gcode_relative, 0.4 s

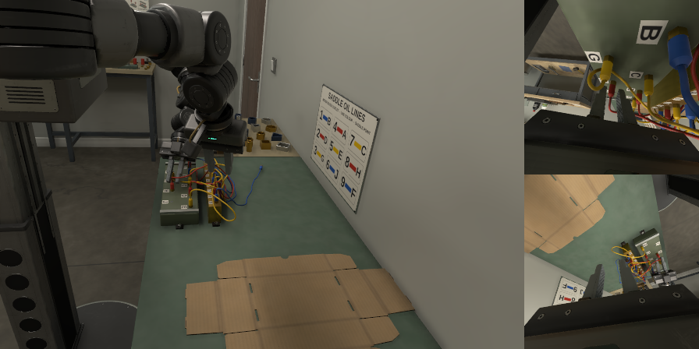R 445 -318 1184, 13 39 -91, -94 33 0, 27. L 330 27 975, -17 -69 -71, 97 -25 0, 19. Base. Camera 381 -971 1496, 21 87 -44, 98 -19 9

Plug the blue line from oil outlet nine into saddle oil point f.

T2 G91 G1 X3.6 Y15.0 Z76.6 A0.0 B0.0 C0.0 S26.5
